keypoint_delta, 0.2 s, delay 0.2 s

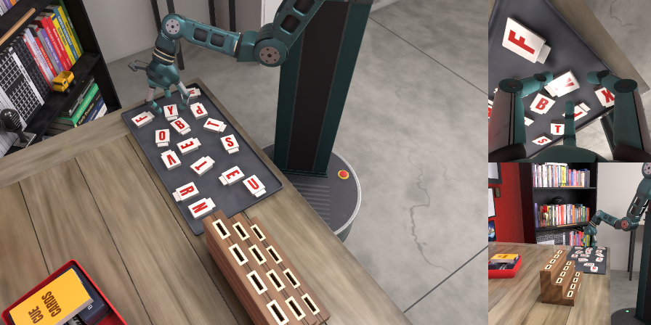R -240 810 856, 0 100 0, 71 0 70, 63, tips 0 -40 153, 34 20 152, -35 20 152. Base. Camera 1587, -1 79 61, 100 1 0

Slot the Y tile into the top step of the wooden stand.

R499520499497501498504501504t500500500i500500500m500501501 B500500500
